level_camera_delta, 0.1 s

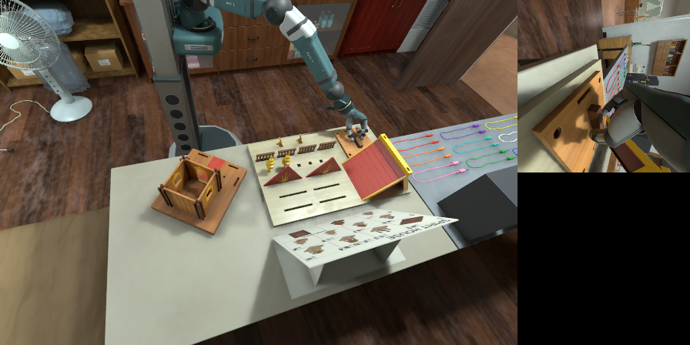R 491 738 682, 19 72 -66, 96 0 27, 18, tips 15 24 124, 15 70 125, 6 44 74. Base. Camera 1588, 7 84 54, 100 -8 0

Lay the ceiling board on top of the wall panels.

R499500499499499500493t500505500i500496500m500500499 B500500500
